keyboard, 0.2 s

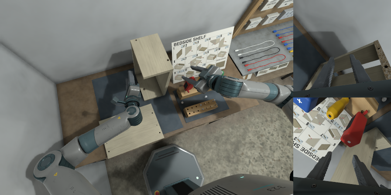R 230 692 399, -37 68 63, -65 30 -70, 61. L -93 707 383, -15 36 92, 32 -87 38, 45. Base. Camera 1810, 0 94 35, 100 0 0

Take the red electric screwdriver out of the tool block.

R> d9 f2 s2 k9 e11 j2 L> d42 f18 s26 i3 e4 j14
